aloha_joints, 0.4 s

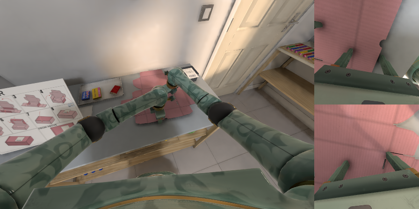R joints 57 6 -43 51 62 -89 21, 625 -110 797, 22 14 -97, 53 -85 0, 110. L joints 55 0 -70 75 77 -113 22, 457 -34 796, 7 1 -100, -98 -18 -7, 79. Torso joints 330. Base. Camera 139 -5 1356, 58 -4 -81, -8 -100 0
[0.959, 0.008, -1.222, 1.302, 1.350, -1.970, 0.381, 0.72, 0.991, 0.111, -0.750, 0.896, 1.084, -1.549, 0.372, 1.00, 0.330, 0.000, 0.000, 0.000]

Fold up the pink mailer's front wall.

[0.969, 0.004, -1.216, 1.277, 1.348, -1.957, 0.348, 0.72, 0.987, 0.101, -0.758, 0.853, 1.076, -1.518, 0.338, 1.00, 0.329, 0.000, 0.000, 0.000]
